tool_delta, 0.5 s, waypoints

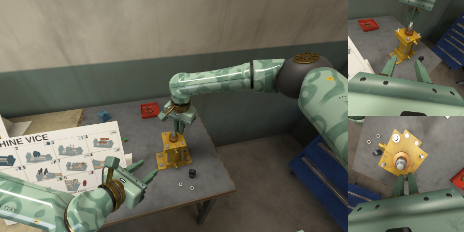R 21 459 401, -1 100 -1, -86 -1 51, 12. L -86 448 228, 47 48 74, 84 0 -54, 48. Base. Head -13 44. Camera 622, 0 69 73, 100 0 0

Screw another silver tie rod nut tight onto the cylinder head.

R498503496499499569495 L500499501 B500500500
